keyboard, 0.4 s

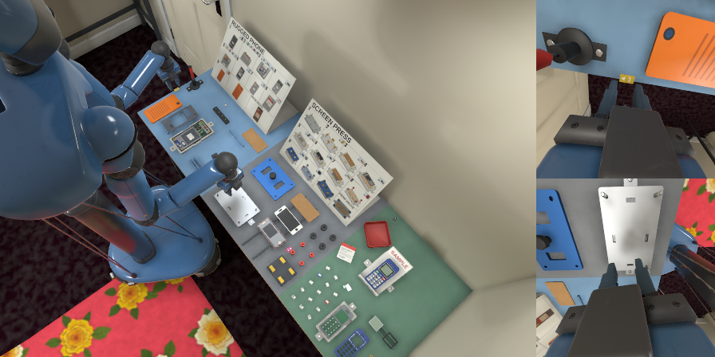R -136 1315 532, 0 100 0, -67 0 -74, 34. L -437 1389 1083, 1 100 0, -79 0 -62, 30. Base. Camera 1407, 0 92 40, 100 0 0

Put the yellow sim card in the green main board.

L> f7 w1
